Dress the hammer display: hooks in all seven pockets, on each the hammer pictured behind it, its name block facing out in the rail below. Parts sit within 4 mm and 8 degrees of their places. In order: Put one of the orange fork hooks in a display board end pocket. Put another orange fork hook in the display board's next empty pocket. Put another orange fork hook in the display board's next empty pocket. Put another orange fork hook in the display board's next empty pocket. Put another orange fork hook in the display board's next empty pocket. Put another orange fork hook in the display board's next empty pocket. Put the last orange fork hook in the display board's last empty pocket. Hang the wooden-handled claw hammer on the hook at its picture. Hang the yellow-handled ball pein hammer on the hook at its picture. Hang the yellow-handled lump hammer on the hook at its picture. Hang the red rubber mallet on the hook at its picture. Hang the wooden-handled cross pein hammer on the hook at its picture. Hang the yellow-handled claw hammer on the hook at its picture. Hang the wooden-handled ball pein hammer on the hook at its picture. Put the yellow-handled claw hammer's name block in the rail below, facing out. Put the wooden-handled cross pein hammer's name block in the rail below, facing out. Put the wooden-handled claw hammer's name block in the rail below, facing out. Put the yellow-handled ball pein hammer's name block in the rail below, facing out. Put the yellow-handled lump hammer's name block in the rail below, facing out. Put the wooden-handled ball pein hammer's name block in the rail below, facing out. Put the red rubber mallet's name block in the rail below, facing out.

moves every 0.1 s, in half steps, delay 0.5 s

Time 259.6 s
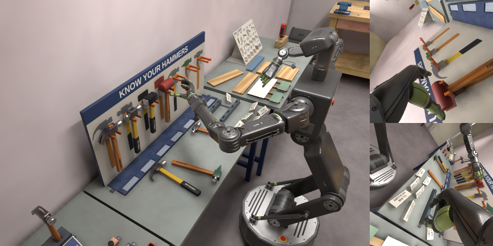C539 R629748658471594519446500416017t515525624i516569625m506544575r490540566l479539560e720680648 L487708582416504554445500416096t516512623i520398625m504396626r488394622l472396602e542698465

Lm500501496l500499488
Lr500500498l500500496
Lr500499496l500500497
hold
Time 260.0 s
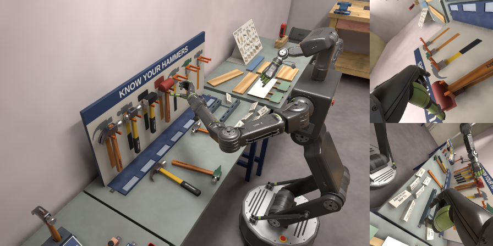C539 R629748658471594519446500416017t515525624i516569625m506544575r490540566l479539560e720680648 L487708582416504554445500416070t516511623i515398625m506455581r489460580l479461582e542698465

hold
hold
hold
hold
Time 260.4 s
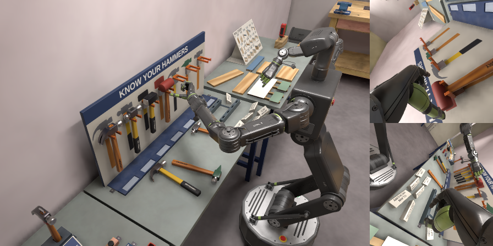C539 R629748658471594519446500416017t515525624i516569625m506544575r490540566l479539560e720680648 L487708582416504554445500416069t515512623i515398625m506456575r490460569l478461561e542698465

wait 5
L508512485499494498500t500482502i500512501
L517528471498488496500
L523546454497478490500t500485501i500511500e508466471
L528564441495468487500t500489500i500509499
L530574432493458481500t500488500i500510500
L534578431492448477500t500487500i500511500
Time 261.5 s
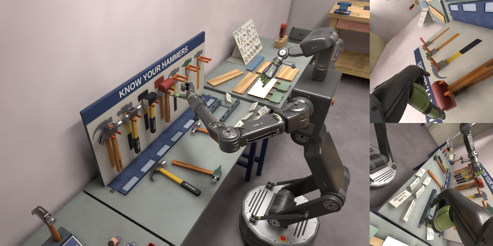C539 R629748658471594519446500416017t515525624i516569625m506544575r490540566l479539560e720680648 L487709581415505553447501415065t515508624i515400625m506456575r490460566l478461559e542696464

L531570434496444475500t500490500i500512500
L530564441498444474500t500498499i500504499m500500499e490506521
L529554447500444473500t500488498i501514498m500500497r500500497l501500498
L528546449502444474500t500499500i500503500m500500499r500500499l501500500
